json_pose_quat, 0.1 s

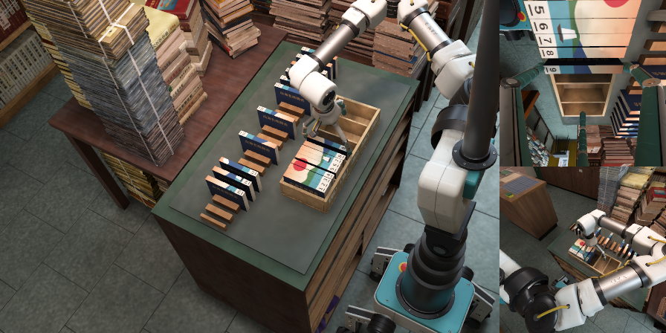R 430 -173 132, 0 -29 -96, 86 -49 15, 154, tips 0 -87 200, 77 45 200, -64 37 203. Base. Camera -18 717 1397, 40 -42 -81, -84 -52 -15
{"arm": {"position": [0.430, -0.173, 0.132], "rotation": [0.128, 0.859, 0.491, -0.072], "gripper": 0.154, "thumb": [0.000, -0.087, 0.200], "index": [0.077, 0.045, 0.200], "middle": [-0.064, 0.037, 0.203]}, "base": [0.000, 0.000, 0.000]}

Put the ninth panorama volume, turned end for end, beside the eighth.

{"arm": {"position": [0.430, -0.172, 0.124], "rotation": [0.126, 0.859, 0.491, -0.071], "gripper": 0.138, "thumb": [-0.001, -0.078, 0.202], "index": [0.067, 0.033, 0.203]}}
